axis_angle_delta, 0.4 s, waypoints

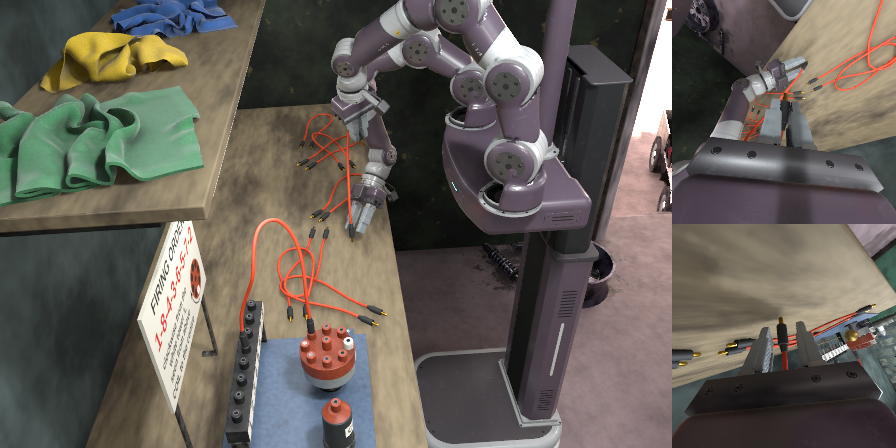R 378 -128 856, 41 63 -66, -69 69 23, 34. L 361 -68 1182, -8 -31 -95, 85 48 -23, 14. Base. Camera 420 1201 1831, 1 -81 -58, -100 3 -6

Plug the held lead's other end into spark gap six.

right position: 0.7 0.5 -0.5; rotation: 0.32 -0.64 -0.70 0.6
left position: 0.0 0.0 0.0; rotation: -0.97 0.23 -0.05 0.1; gripper: 0.0
base: 0.0 0.0 0.0
